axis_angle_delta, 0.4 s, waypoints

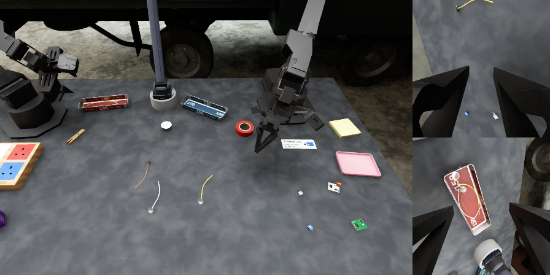R 33 -297 129, -47 24 -85, -85 12 51, 60. L 362 283 122, 39 -36 -85, -77 37 -51, 26. Camera 774 111 614, -68 5 -73, 7 100 0

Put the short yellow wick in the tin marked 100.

right position: 0.0 0.0 0.0; rotation: -0.91 0.33 0.27 0.1; gripper: 6.0
left position: 0.2 -3.8 -1.8; rotation: 0.42 -0.33 -0.85 32.9; gripper: 2.6
